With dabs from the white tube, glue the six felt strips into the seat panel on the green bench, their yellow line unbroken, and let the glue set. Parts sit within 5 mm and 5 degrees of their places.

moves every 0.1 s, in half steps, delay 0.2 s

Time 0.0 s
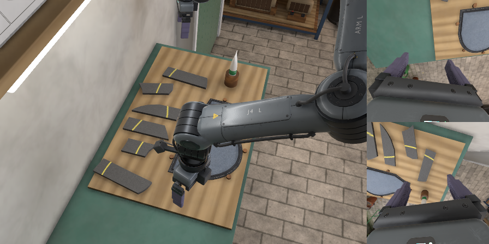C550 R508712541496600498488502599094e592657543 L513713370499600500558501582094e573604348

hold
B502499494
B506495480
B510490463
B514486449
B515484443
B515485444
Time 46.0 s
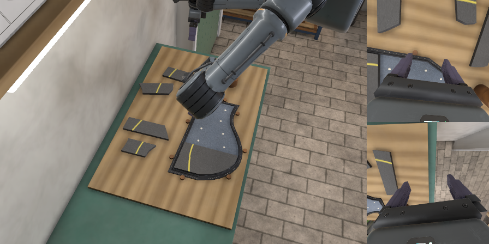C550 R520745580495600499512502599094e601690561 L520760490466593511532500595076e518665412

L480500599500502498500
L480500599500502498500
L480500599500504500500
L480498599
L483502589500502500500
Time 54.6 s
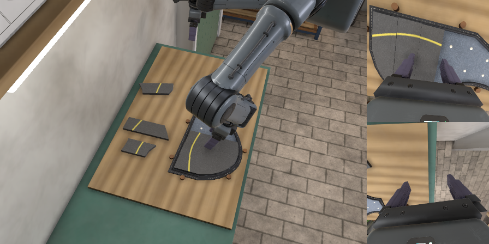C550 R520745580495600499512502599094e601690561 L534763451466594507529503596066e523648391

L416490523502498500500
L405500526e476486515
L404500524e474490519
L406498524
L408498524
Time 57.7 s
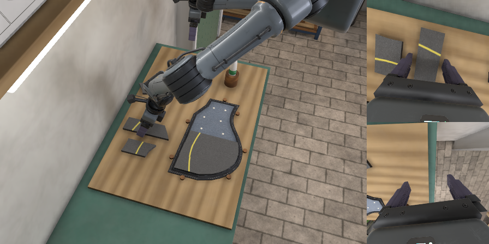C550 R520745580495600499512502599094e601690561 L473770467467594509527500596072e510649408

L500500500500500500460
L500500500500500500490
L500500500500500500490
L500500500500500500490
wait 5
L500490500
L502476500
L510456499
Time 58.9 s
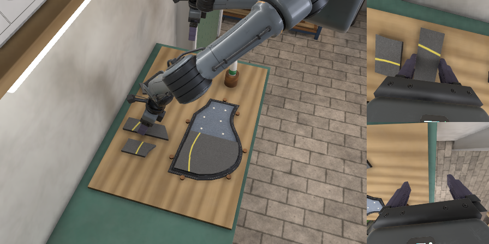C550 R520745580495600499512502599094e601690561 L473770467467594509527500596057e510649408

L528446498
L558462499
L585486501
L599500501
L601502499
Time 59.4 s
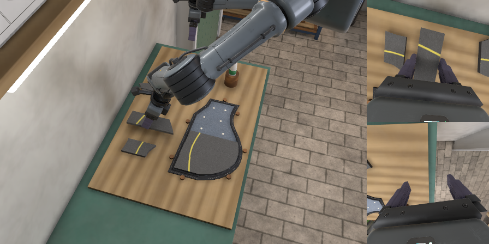C550 R520745580495600499512502599094e601690561 L482759467467594509527500596057e512643401

L600500497500502500500
L599500499e509506493
L599500501
L599500501
L599502499
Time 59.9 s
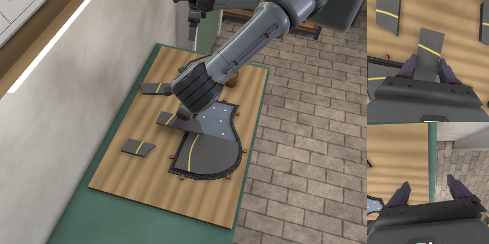C550 R520745580495600499513502599094e601690561 L510759466467594509528500596057e516645398

L595502498500502500500
L579508500
L559516501
L530522500
L510522501
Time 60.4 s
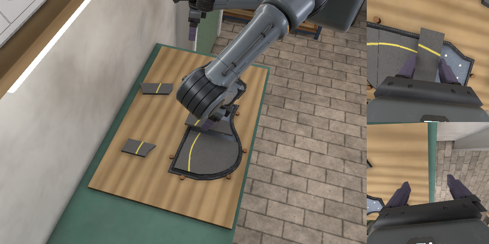C550 R520745580495600499512502599094e601690561 L535760466467594509529500596057e518653400

L502516500
hold
L500502500
hold
hold
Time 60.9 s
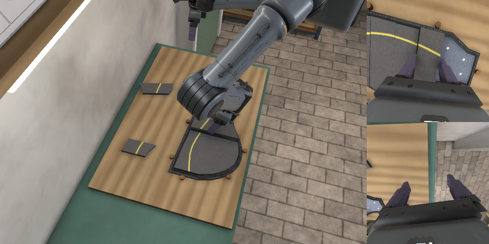C550 R520745580495600499512502599094e601690561 L537764466467594510529500596057e519656402

L500500500
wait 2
L498506498
L498512498
L498510498
L498508496
L499506496
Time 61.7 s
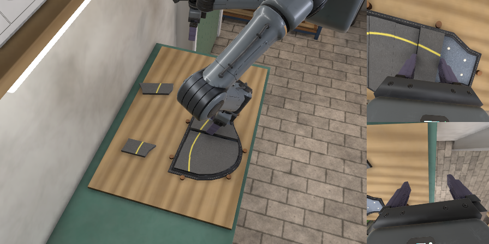C550 R520745580495600499512502599094e601690561 L537766466467594510529500596057e519656402

L499504496
L500506498494500501500
L500506500488498502500
L500504500490498503500
hold
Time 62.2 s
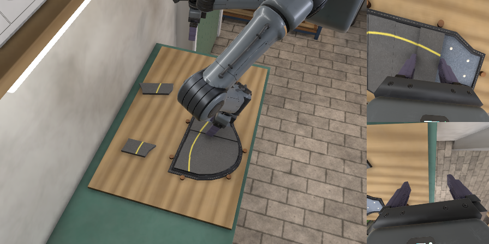C550 R520745580495600499512502599094e601690561 L537768465466594507529503596057e519658403

hold
hold
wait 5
L498500498500500500515
L498500498500500500509
hold
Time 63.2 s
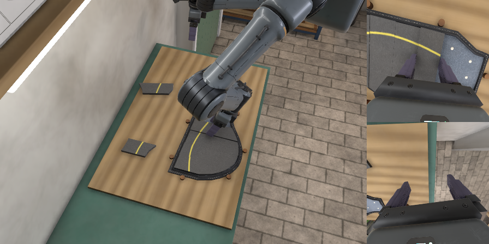C550 R520745580495600499512502599094e601690561 L537768465465594504528506596057e519659404

L500500498
hold
hold
hold
hold
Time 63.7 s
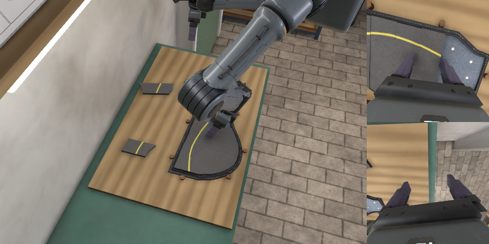C550 R520745580495600499512502599094e601690561 L537768465465594504528506596066e519659404

L500494500
L500484502502500500500
L493470507506500497510
L482458518510498497500
L462464537508494499500
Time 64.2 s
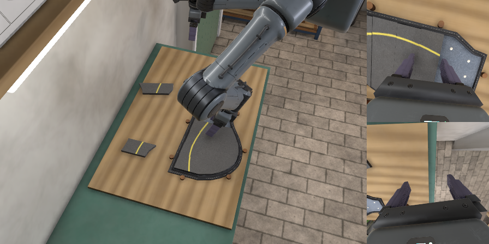C550 R520745580495600499512502599094e601690561 L536765466466594506528504596066e519656402

L441482556504492499500e492506513
L428496568502490500500
L424498568500488500500
L428500566498488500500
L428502566498490500500
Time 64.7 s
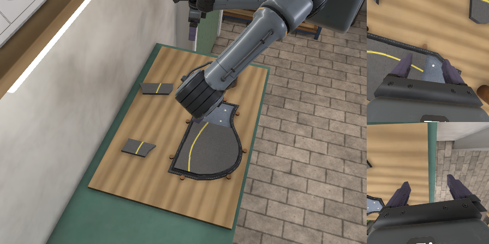C550 R520745580495600499513502599094e601690561 L520760481466594507520500598076e517659406

L428500566500490500500
L428498566500490500500
L426500568500490500500
L426500570500490500500
L428500568498490502500
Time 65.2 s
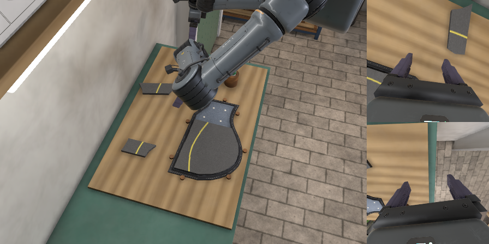C550 R520745580495600499512502599094e601690561 L502760497465594504511500599076e515666419

L428500566498490502500
L435502561500490500500
L446508549500492500500
L466518531500496502500
L484522514
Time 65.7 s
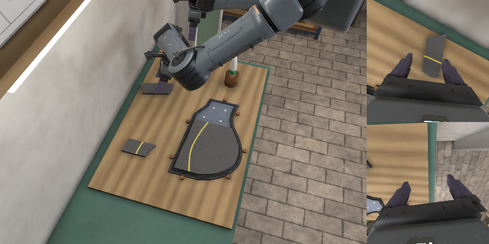C550 R520745580495600499513502599094e601690561 L481761517465594500501501600076e512670444

L496520502
L500510500
hold
hold
L502512500
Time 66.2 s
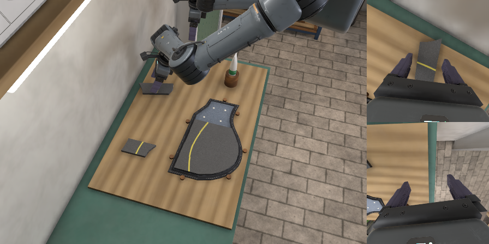C550 R520745580495600499512502599094e601690561 L479765518464593500500500600076e512671446

L500522502502498500500
L500524502
L500520500
L502512500
hold
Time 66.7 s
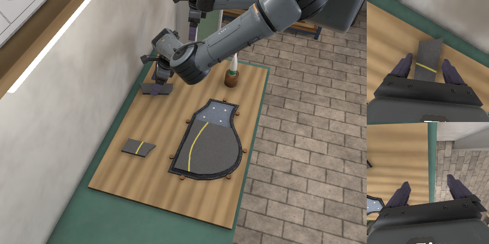C550 R520745580495600499512502599094e601690561 L479769519464593500499500600076e513672448

L500500500
L498500500500500500460
L500500500500500500460
L500500500500500500460
hold
L500500500500500500460
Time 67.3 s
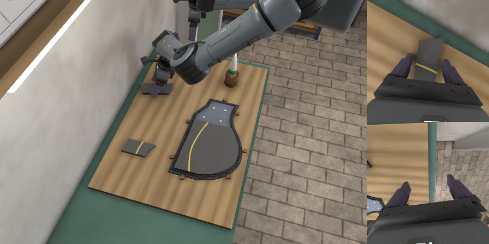C550 R520745580495600499512502599094e601690561 L479770519464593500499500600076e513672448

L500500500500500500460
L500500500500500500490
L500500500500500500490
L500500500500500500490
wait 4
Le491488507
L500500502e480474517
L500500502e475468521
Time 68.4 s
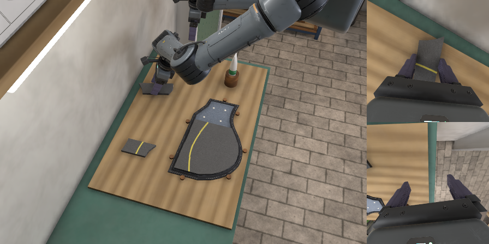C550 R520745580495600499513502599094e601690561 L479770519464593500499500600057e513671448

Le475468523
Le475466525
Le478464529
Le479466529
Le482466531
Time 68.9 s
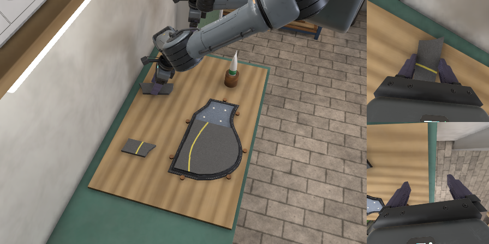C550 R520745580495600499512502599094e601690561 L479770519464593500499499600057e506662455

Le484466532
Le486464534
L502498500e488466534
L502488500e490472517
L500472500
